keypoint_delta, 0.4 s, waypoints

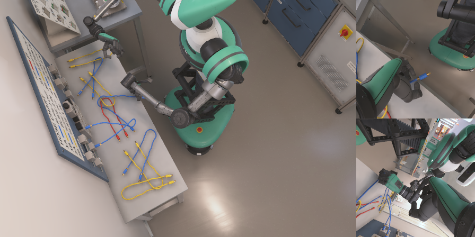R -359 1207 807, 10 28 -95, 99 0 11, 14, tips 17 27 107, 17 67 108, 6 43 74, -10 40 66, -21 39 60. L -250 1405 681, 7 91 -41, 6 -41 -91, 12, tips 17 -28 107, 17 -66 108, 6 -43 74, -10 -40 66, -22 -39 60. Base. Camera 2209, -2 93 36, 100 2 0

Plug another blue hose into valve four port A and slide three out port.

R500500500496500500504500501t500500501i500500500m500501499r500501500l500500500 L501510496499503505499499497t500498500i500503500m500500499r500500499l501500499 B500500500
